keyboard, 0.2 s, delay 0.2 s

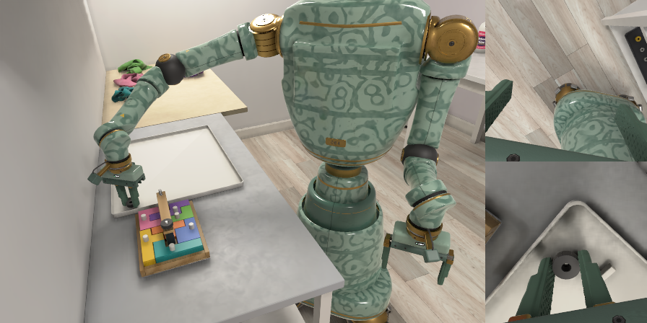R -374 592 814, -1 100 0, -96 -1 29, 27. L 357 664 573, 0 100 0, -89 0 45, 110. Base. Camera 1373, -4 51 86, 100 7 0

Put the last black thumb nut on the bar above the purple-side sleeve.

R> d6 r28 s3 q7 x26
